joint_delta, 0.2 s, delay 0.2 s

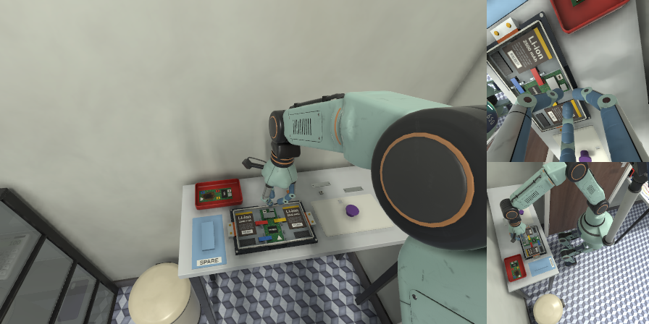R joints -17 23 89 -1 59 58, 484 158 856, -5 4 -100, 75 -66 -6, 17, tips 0 -16 147, 14 8 147, -14 8 147. Torso joints 134. Base. Camera 69 217 1390, 73 6 -68, 8 -100 0

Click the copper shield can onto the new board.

R513524453479526069501t500500500i500500500m500500500 B500500500
